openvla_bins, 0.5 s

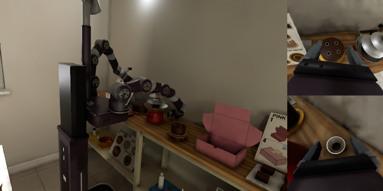R 269 182 1543, -12 36 92, 99 4 12, 94. L -77 -100 1619, 69 56 46, 40 23 -89, 80. Base. Camera 543, 7 -97 -23

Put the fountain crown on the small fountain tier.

128 128 128 128 127 128 126 128 128 128 128 128 128 218 128 128 128
